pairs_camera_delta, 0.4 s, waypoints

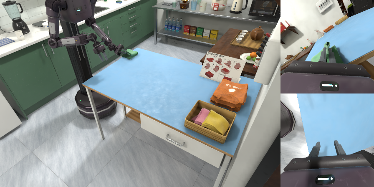R -317 -302 1669, 40 82 40, 75 -4 -66, 49. L -147 -424 1937, 76 38 -53, -47 88 -5, 6. Base. Camera 1739, -6 -77 -63

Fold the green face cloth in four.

R: position x=+0 y=+0 z=+0 | L: position x=+1 y=+0 z=+0 rotation rx=-0.3 ry=+0.0 rz=+0.0 grip=+40 | base forward=+0 left=+0 turn_left=+0.0
